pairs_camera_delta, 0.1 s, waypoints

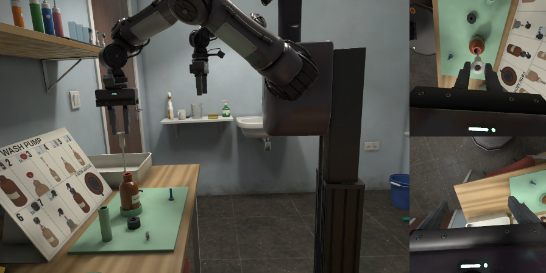R -10 -187 1145, 5 98 21, -18 21 -96, 110. L -248 -19 811, 5 98 20, -100 5 -2, 26. Base. Camera 415, -5 -98 -21

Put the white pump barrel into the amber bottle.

R: position x=+0 y=+0 z=+0 | L: position x=+1 y=-1 z=+9 rotation rx=+0.1 ry=-0.3 rz=-0.5 grip=-4 | base forward=+0 left=+0 turn_left=+0.0
